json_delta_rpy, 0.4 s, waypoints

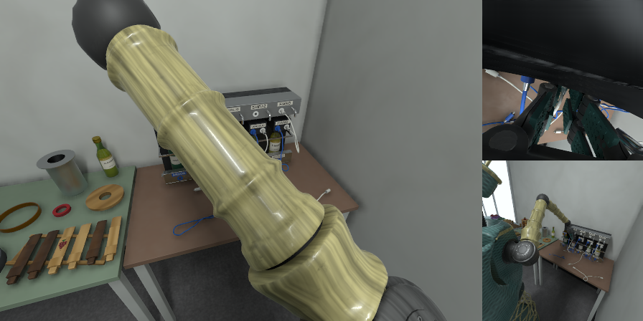R 820 -514 247, -9 -45 -89, -39 -81 44, 14. Base. Head -42 37. Camera 116 -59 761, 59 -53 -60, -67 -74 0

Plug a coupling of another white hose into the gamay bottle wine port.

{"arm": {"position": {"x": -1.9, "y": 1.5, "z": 0.5}, "rotation": {"roll": 0.3, "pitch": 0.4, "yaw": 0.0}, "grip": 0.26}, "base": {"forward": -0.4, "left": 0.0, "turn_left": 0.0}, "head": {"pan": 0.2, "tilt": 0.0}}
